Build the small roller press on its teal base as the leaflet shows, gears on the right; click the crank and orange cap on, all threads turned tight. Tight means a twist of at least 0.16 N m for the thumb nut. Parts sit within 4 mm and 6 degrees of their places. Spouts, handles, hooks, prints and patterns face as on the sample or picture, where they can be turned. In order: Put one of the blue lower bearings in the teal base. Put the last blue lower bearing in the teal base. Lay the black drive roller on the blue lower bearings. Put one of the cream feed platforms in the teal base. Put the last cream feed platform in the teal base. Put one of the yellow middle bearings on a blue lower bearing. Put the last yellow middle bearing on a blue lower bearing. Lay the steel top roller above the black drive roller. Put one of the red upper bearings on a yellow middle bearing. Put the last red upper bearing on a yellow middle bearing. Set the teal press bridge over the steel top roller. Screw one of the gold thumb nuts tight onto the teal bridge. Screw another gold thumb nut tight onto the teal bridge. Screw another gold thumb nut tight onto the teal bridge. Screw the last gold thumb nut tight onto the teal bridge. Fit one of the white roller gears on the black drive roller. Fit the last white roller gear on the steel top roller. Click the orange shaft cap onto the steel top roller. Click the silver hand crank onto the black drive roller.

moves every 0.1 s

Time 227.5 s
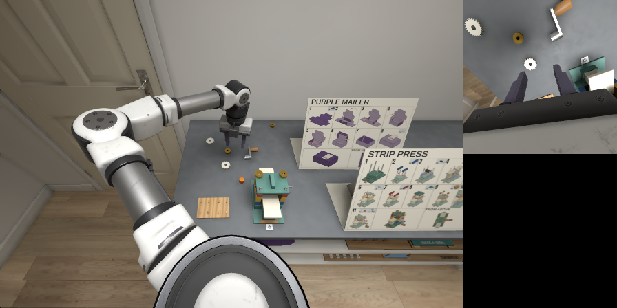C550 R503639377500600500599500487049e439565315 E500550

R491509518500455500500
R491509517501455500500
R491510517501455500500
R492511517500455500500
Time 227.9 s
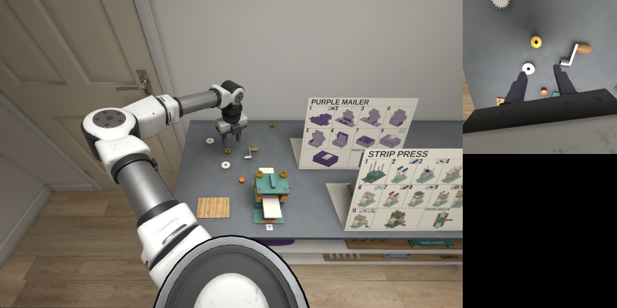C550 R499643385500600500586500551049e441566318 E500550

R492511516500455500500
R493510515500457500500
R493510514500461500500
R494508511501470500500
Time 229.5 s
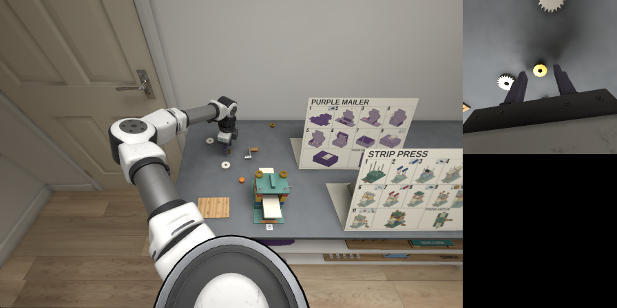C550 R495662392500600500530500595049e446576322 E500550

R500517500
R500510500e501509501
hold
R499500500
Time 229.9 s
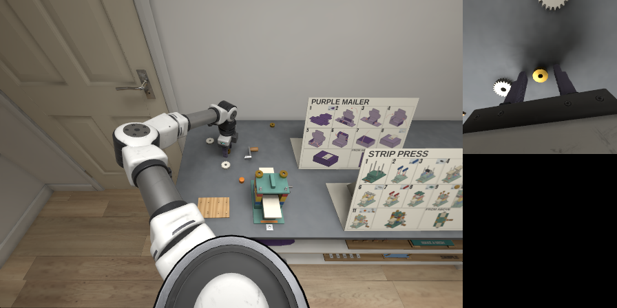C550 R495667392500600500530500595049e446579322 E500550

hold
R500500500500500500460
R500500500500500500460
R500500500500500500460
hold
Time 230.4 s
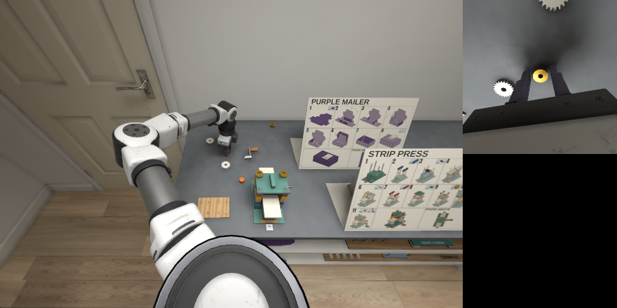C550 R495667392500600500530500595037e446579322 E500550

R500500500500500500463
hold
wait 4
R500489500
R501477499
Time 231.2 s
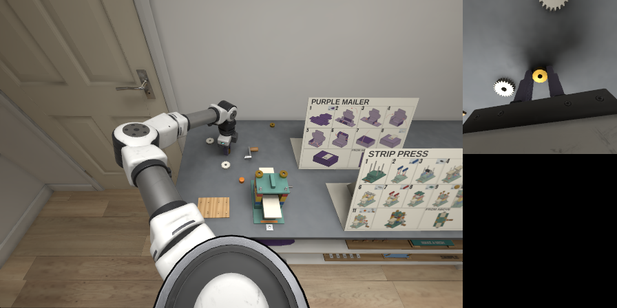C550 R495666392500600500530500595026e446578322 E500550

R502466497500501500500
R505462492500502500500
R513460482500504500500
R520463472499506500500
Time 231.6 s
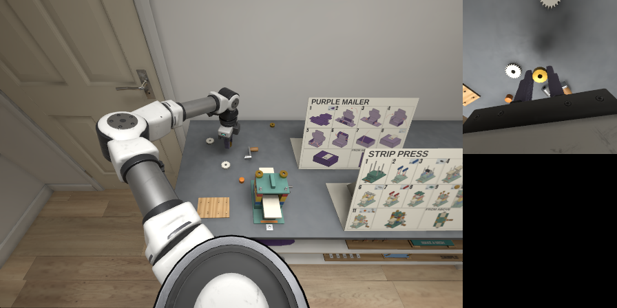C550 R498650388500600501533499595026e444569319 E500550

R525465465499507500500
R526467463499508500500
R528468461499508500500
R529469461499508500500
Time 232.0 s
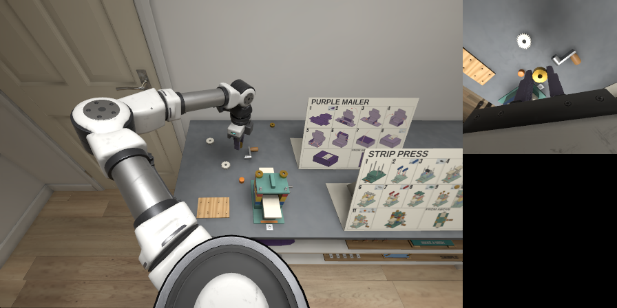C550 R507637375500600501542500591026e442558316 E500550

R529471460499509500500
R529474460500509500500e502486497
R530478460500508499500
R529484461499508499500
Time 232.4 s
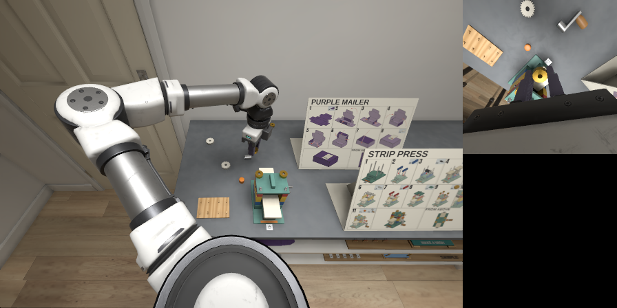C550 R521625356500600501554499584026e442552314 E500550

R526491465499507500500
R523497468499506500500
R526501465499506500500
R529504460500507500500
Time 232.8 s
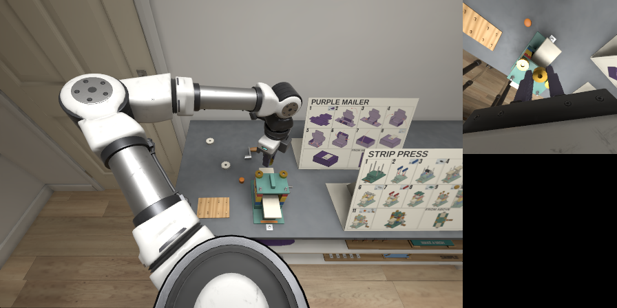C550 R532623342500600500562500579026e447548316 E500550

R531507458500508500500
R529508460500508500500
R523507468499506500500
R517505477499504499500
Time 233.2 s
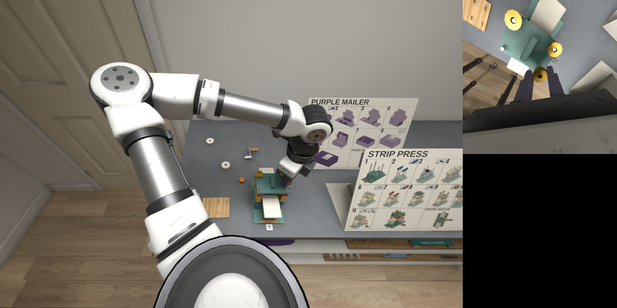C550 R543625325499600501570500571026e456547322 E500550

R509503487
R503501496500501500500
R500500500
hold
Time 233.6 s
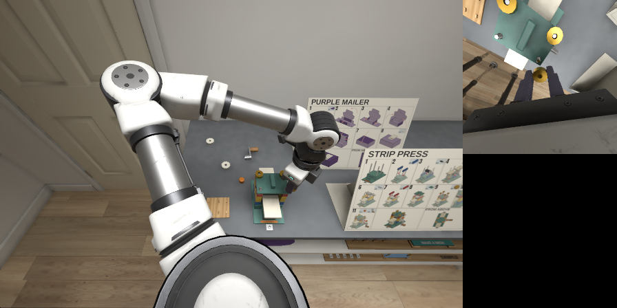C550 R546626322500600500571500570026e458547323 E500550

hold
R498501502
R497502503
R496503504
R496503504
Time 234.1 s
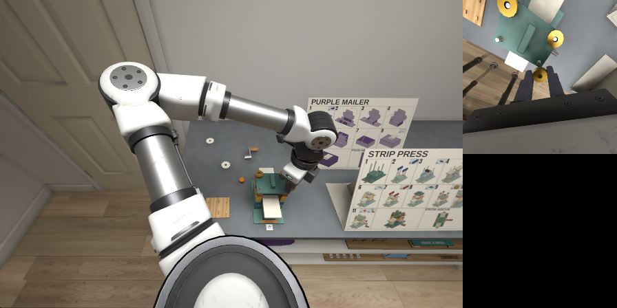C550 R545627323500600500572500570026e457547323 E500550

R497503504
R497503503
R497503503
R497504503
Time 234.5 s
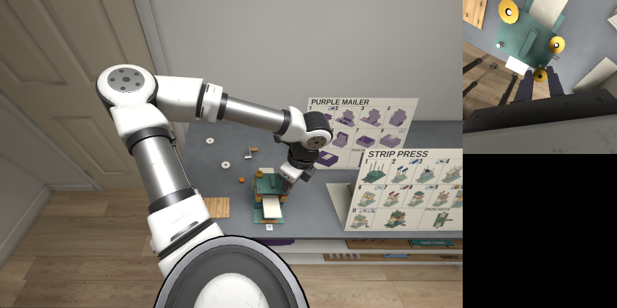C550 R543628324500600500571500570026e456548323 E500550

R499505502
R500505501
R500505500
R500506500
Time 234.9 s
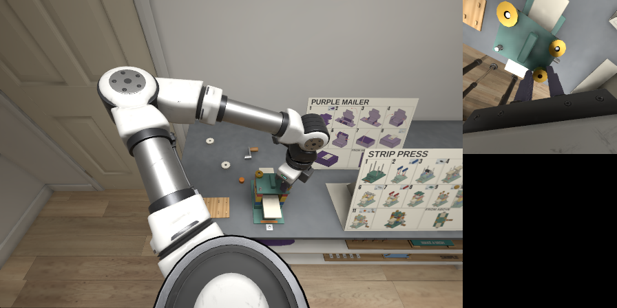C550 R543630325500600500571500570026e456549323 E500550

R500506500
R500506500
R500500500
hold
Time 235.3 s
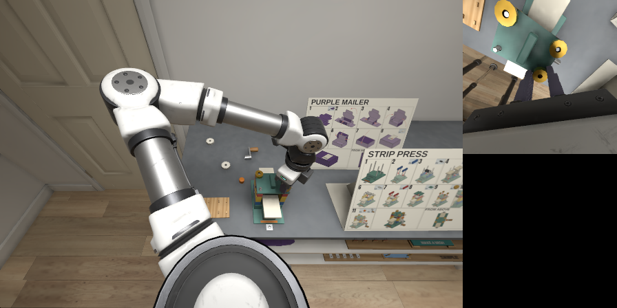C550 R543632325500600500571500570026e456550324 E500550

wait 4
R500500500500500500504
hold
R500500500500501500500
R500500500500517500500
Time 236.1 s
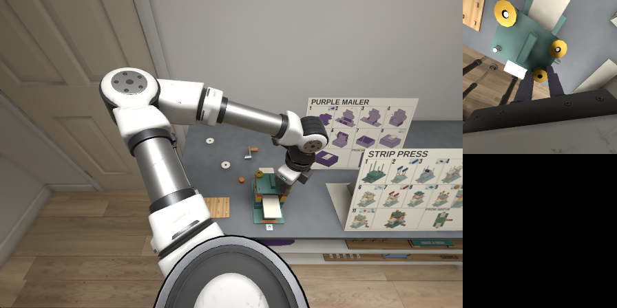C550 R543632325500600500572500570026e456550323 E500550

R500500500500538500500
R500500500500550500500
R500500500500553500500
R500500500500553500500
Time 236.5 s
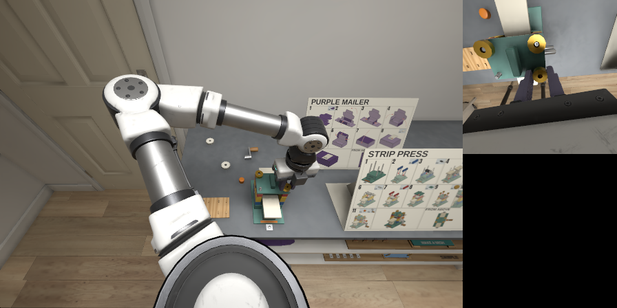C550 R543632325500600500600500503026e455553324 E500550

R500500500500553500500
R500500500500553500500
R500500500500553500500
R500500499500553500500
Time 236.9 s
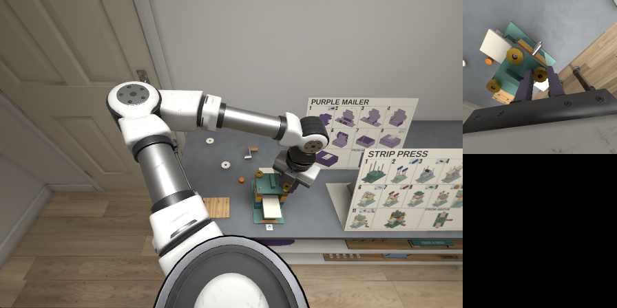C550 R543632325500600500573500432026e455557325 E500550

R500500499500553500500
R500500499500553500500
R500500499500553500500
R499500499500553500500
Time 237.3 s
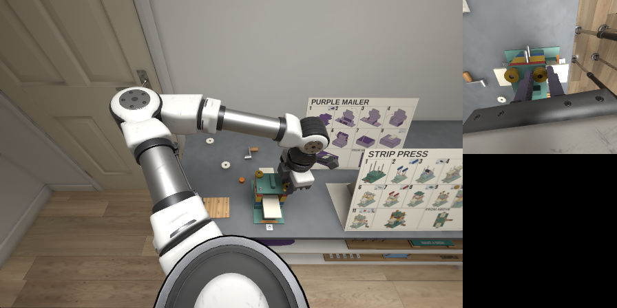C550 R544632325500600500505500400026e454560326 E500550

R499500499500553500500
R499500499500553500500
R499500499500553500500
R499500500500553501500e500510502
